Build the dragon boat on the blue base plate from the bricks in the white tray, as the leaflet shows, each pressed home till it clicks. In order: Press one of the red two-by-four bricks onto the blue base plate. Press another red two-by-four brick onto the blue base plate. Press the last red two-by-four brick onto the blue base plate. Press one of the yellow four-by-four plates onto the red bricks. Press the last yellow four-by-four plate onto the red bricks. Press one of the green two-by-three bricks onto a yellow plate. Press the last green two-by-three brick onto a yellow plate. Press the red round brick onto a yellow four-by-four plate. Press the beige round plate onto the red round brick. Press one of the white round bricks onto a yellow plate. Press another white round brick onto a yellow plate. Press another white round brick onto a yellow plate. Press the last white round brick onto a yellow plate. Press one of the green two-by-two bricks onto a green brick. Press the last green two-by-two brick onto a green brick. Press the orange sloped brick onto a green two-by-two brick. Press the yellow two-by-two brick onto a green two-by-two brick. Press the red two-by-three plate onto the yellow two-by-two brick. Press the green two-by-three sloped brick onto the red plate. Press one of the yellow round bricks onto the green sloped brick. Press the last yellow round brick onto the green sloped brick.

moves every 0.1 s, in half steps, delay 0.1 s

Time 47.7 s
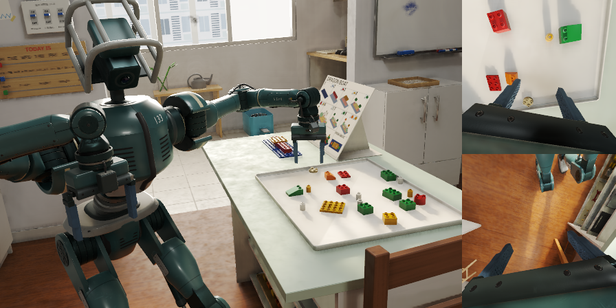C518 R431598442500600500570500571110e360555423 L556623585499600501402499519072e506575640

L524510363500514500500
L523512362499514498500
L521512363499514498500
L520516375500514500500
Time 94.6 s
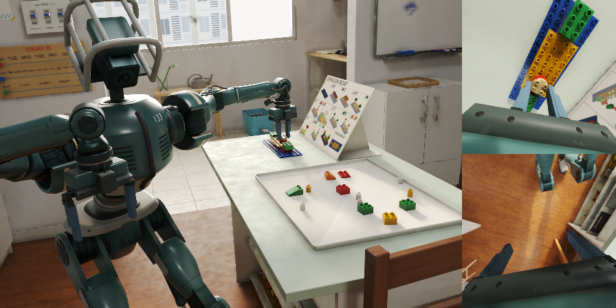C518 R431598442501600500570499571110e360555423 L542627683499600501588500547031e473577653

hold
L500506500
L500502500498500501510
L500502500498500501506
hold
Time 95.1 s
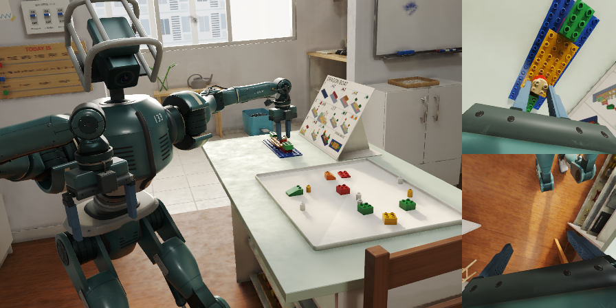C518 R431598442500600500570500571110e360555423 L542627683499600500588501547038e474577653

hold
hold
hold
L500474500
L505452492500504500484
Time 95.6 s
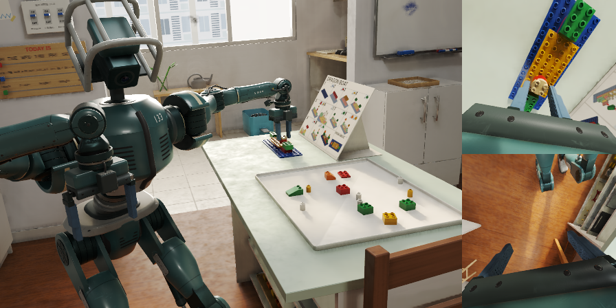C518 R431598442500600500570500571110e360555423 L542627683499600500588501547037e474577653

L528454462505520501500
L553468430509538504500e536488494
L571482410512548504500e550494490
L576490402514552503500e553494486
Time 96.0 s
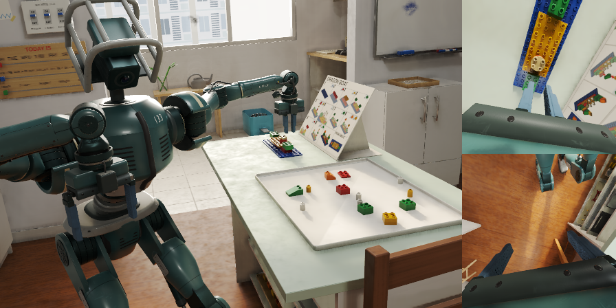C518 R431598442500600500570500571110e360555423 L549618673498600504595501530021e477573652

L578494398513554502500e560490482
L582496396513554502500e564496477
L582496396513554499500e570500473
L583498398512554497500e572500468
